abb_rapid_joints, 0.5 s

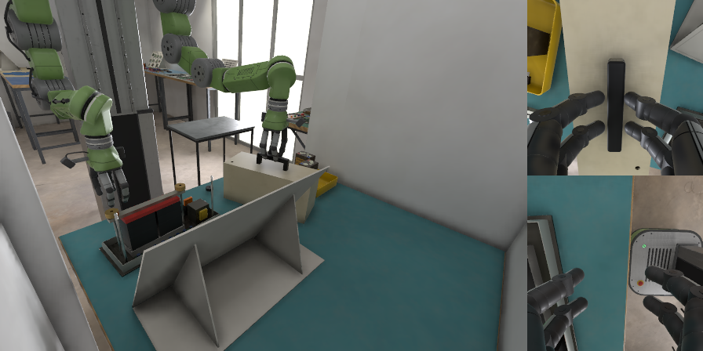R joints -4 -30 25 105 136 125 -43, 326 -182 89, 0 -1 -100, -100 -5 0, 64, tips 18 -40 146, 18 40 147, -18 39 147, -18 -40 147. L joints 6 5 50 47 134 129 -124, 556 248 185, -1 0 -100, 32 -95 0, 20, tips 18 17 147, 18 -19 147, -18 -19 147, -18 19 147. Torso joints 834. Base. Camera 1054 -349 494, -59 67 -45, 72 69 7
T_ROB_R: MoveAbsJ [-3.8,-30.0,25.3,104.7,136.1,124.6,-42.6], vmax, fine, tool0;
T_ROB_R: g_MoveTo 63.5;
T_ROB_R: Set_thumb [17.9,-39.9,146.5];
T_ROB_R: Set_index [18.4,39.7,146.7];
T_ROB_R: Set_middle [-18.4,39.5,146.7];
T_ROB_R: Set_ring [-18.4,-39.7,146.6];
T_ROB_L: MoveAbsJ [6.1,4.9,50.5,47.2,133.7,128.9,-123.9], vmax, fine, tool0;
T_ROB_L: g_MoveTo 19.5;
T_ROB_L: Set_thumb [18.3,16.5,146.7];
T_ROB_L: Set_index [18.4,-19.0,146.9];
T_ROB_L: Set_middle [-18.4,-18.7,146.7];
T_ROB_L: Set_ring [-18.4,18.9,146.6];
Set_torso [833.7];
Set_base [0.0,0.0,0.0];

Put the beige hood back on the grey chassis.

T_ROB_R: g_MoveTo 64.0;
T_ROB_R: Set_thumb [18.0,-40.7,146.5];
T_ROB_R: Set_index [18.4,39.4,146.7];
T_ROB_R: Set_middle [-18.4,39.7,146.7];
T_ROB_R: Set_ring [-18.4,-39.8,146.5];
T_ROB_L: MoveAbsJ [6.1,4.9,49.4,47.6,134.6,127.5,-123.0], vmax, fine, tool0;
T_ROB_L: g_MoveTo 0.2;
T_ROB_L: Set_thumb [18.3,-12.4,132.0];
T_ROB_L: Set_index [18.4,22.4,124.4];
T_ROB_L: Set_middle [-18.4,21.4,124.1];
T_ROB_L: Set_ring [-18.4,-22.1,124.0];
Set_base [-0.1,-0.1,0.0];
